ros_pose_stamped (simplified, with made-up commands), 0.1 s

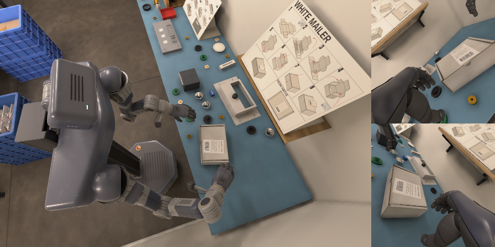R 497 -211 960, 17 16 -97, 61 76 23, 62, tips 15 8 125, 21 85 126, 4 85 125, -12 86 121, -28 88 109. L 382 107 923, 30 -5 -95, -94 16 -31, 58, tips 15 -10 125, 21 -84 126, 4 -84 125, -13 -84 122, -27 -87 109. Base. Camera 341 -281 1824, 3 38 -93, 99 -14 -2
right_pose: {position: {x: 0.4966, y: -0.2111, z: 0.9596}, orientation: {x: 0.331, y: 0.936, z: 0.104, w: 0.052}}
right_gripper: {position: 0.0622}
right_thumb: {thumb_x: 0.0149, thumb_y: 0.0081, thumb_z: 0.1245}
right_index: {index_x: 0.0212, index_y: 0.0850, index_z: 0.1256}
right_middle: {middle_x: 0.0040, middle_y: 0.0854, middle_z: 0.1254}
right_ring: {ring_x: -0.0122, ring_y: 0.0858, ring_z: 0.1214}
right_little: {little_x: -0.0275, little_y: 0.0878, little_z: 0.1095}
left_pose: {position: {x: 0.3818, y: 0.1073, z: 0.9230}, orientation: {x: -0.637, y: 0.755, z: -0.119, w: 0.100}}
left_gripper: {position: 0.0582}
left_thumb: {thumb_x: 0.0148, thumb_y: -0.0104, thumb_z: 0.1247}
left_index: {index_x: 0.0210, index_y: -0.0836, index_z: 0.1255}
left_middle: {middle_x: 0.0040, middle_y: -0.0836, middle_z: 0.1253}
left_ring: {ring_x: -0.0127, ring_y: -0.0843, ring_z: 0.1219}
left_little: {little_x: -0.0274, little_y: -0.0867, little_z: 0.1093}
base: {forward: 0.0000, left: 0.0000, turn_left: 0.000}

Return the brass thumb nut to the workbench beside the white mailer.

right_pose: {position: {x: 0.4969, y: -0.2114, z: 0.9595}, orientation: {x: 0.331, y: 0.936, z: 0.104, w: 0.052}}
right_gripper: {position: 0.0623}
right_thumb: {thumb_x: 0.0150, thumb_y: 0.0078, thumb_z: 0.1245}
right_index: {index_x: 0.0212, index_y: 0.0852, index_z: 0.1256}
right_middle: {middle_x: 0.0040, middle_y: 0.0858, middle_z: 0.1255}
right_ring: {ring_x: -0.0122, ring_y: 0.0863, ring_z: 0.1214}
right_little: {little_x: -0.0276, little_y: 0.0875, little_z: 0.1095}
left_pose: {position: {x: 0.3816, y: 0.1156, z: 0.9336}, orientation: {x: -0.635, y: 0.753, z: -0.133, w: 0.112}}
left_gripper: {position: 0.0616}
left_thumb: {thumb_x: 0.0149, thumb_y: -0.0083, thumb_z: 0.1247}
left_index: {index_x: 0.0210, index_y: -0.0854, index_z: 0.1255}
left_middle: {middle_x: 0.0040, middle_y: -0.0855, middle_z: 0.1253}
left_ring: {ring_x: -0.0126, ring_y: -0.0862, ring_z: 0.1218}
left_little: {little_x: -0.0273, little_y: -0.0878, little_z: 0.1093}
base: {forward: -0.0001, left: -0.0001, turn_left: 0.000}
